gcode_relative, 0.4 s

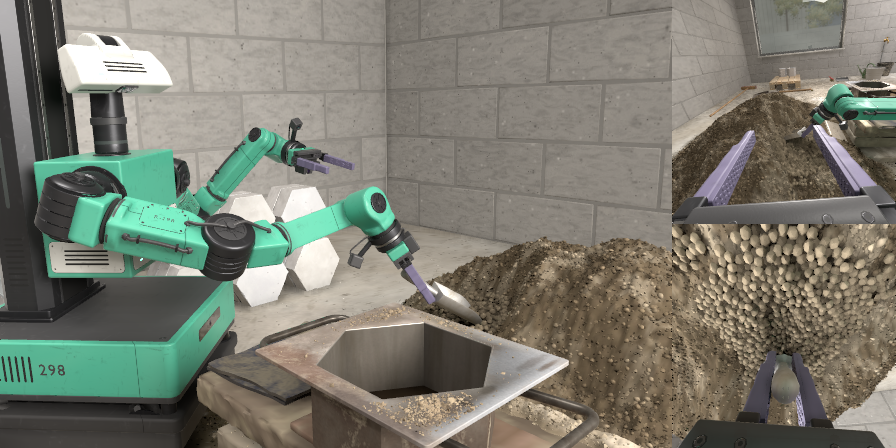R 655 73 240, 52 17 -84, -20 98 7, 21. L 454 340 473, 77 -61 -17, -62 -79 0, 80. Camera 580 -1072 633, -9 97 -21, 100 9 -3

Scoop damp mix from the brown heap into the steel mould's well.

T1 G91 G1 X0.0 Y0.0 Z0.0 A0.0 B0.0 C0.0 S0.0
